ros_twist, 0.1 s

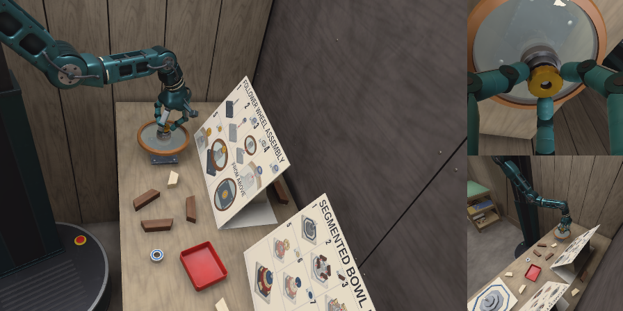R 74 479 116, -7 -20 -98, -34 -92 21, 36, tips 0 -27 152, 23 13 152, -23 13 152. Base. Camera 868 11 876, -52 53 -67, 58 80 18

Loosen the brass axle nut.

twist: {linear: {x: 0.006, y: -0.001, z: -0.002}, angular: {x: 0.00, y: 0.02, z: -2.13}}
gripper: {position: 0.044}
thumb: {thumb_x: 0.000, thumb_y: 0.000, thumb_z: 0.000}
index: {index_x: 0.000, index_y: 0.000, index_z: 0.000}
middle: {middle_x: 0.000, middle_y: 0.000, middle_z: 0.000}
cmd_vel: {linear: {x: 0.000, y: 0.000}, angular: {z: 0.00}}
